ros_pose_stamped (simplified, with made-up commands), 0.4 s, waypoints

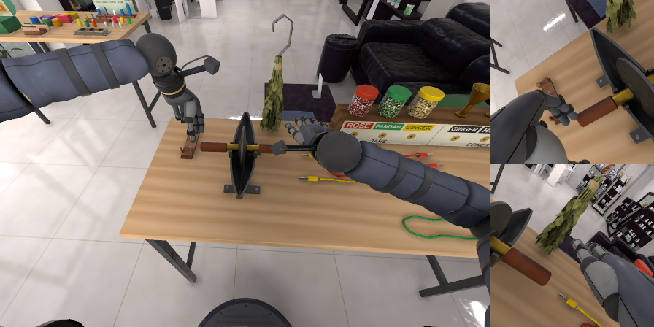R 527 -150 156, 25 -1 -97, 97 -4 25, 29, tips 55 104 74, 26 143 97, 4 153 102, -18 145 97, -40 123 85. L 561 146 195, -38 -8 -92, -93 0 38, 56, tips 14 -11 124, 23 -82 125, 6 -82 125, -10 -40 66, -21 -39 60. Base. Camera 127 1 587, 64 1 -77, 1 -100 0
right_pose: {position: {x: 0.5268, y: -0.1502, z: 0.1558}, orientation: {x: 0.716, y: 0.687, z: 0.086, w: 0.090}}
right_gripper: {position: 0.0293}
right_thumb: {thumb_x: 0.0550, thumb_y: 0.1038, thumb_z: 0.0744}
right_index: {index_x: 0.0264, index_y: 0.1432, index_z: 0.0968}
right_middle: {middle_x: 0.0041, middle_y: 0.1531, middle_z: 0.1022}
right_ring: {ring_x: -0.0177, ring_y: 0.1448, ring_z: 0.0975}
right_little: {little_x: -0.0401, little_y: 0.1231, little_z: 0.0851}
left_pose: {position: {x: 0.5609, y: 0.1457, z: 0.1954}, orientation: {x: 0.698, y: -0.688, z: -0.107, w: 0.166}}
left_gripper: {position: 0.0559}
left_thumb: {thumb_x: 0.0145, thumb_y: -0.0112, thumb_z: 0.1243}
left_index: {index_x: 0.0235, index_y: -0.0820, index_z: 0.1253}
left_middle: {middle_x: 0.0062, middle_y: -0.0822, middle_z: 0.1252}
left_ring: {ring_x: -0.0099, ring_y: -0.0403, ring_z: 0.0659}
left_little: {little_x: -0.0211, little_y: -0.0391, little_z: 0.0595}
base: {forward: 0.0000, left: 0.0000, turn_left: 0.000}

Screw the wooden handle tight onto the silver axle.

finished: true
